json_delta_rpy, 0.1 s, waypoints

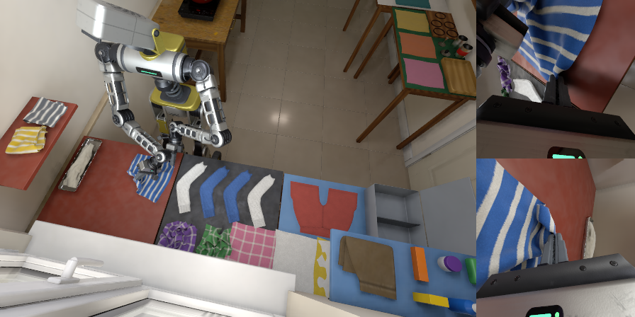R 472 -44 829, 50 -65 -57, 36 -45 82, 2. L 337 89 802, 72 -1 -69, -69 2 -72, 3. Base. Camera 776 557 1980, -43 -9 -90, -25 97 2

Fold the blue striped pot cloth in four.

{"right": {"position": {"x": 5.2, "y": -7.2, "z": -4.2}, "rotation": {"roll": 5.9, "pitch": 4.4, "yaw": 0.2}, "grip": 0.03}, "left": {"position": {"x": -0.5, "y": 0.3, "z": 0.5}, "rotation": {"roll": 0.0, "pitch": -0.1, "yaw": 0.0}, "grip": 0.00}}
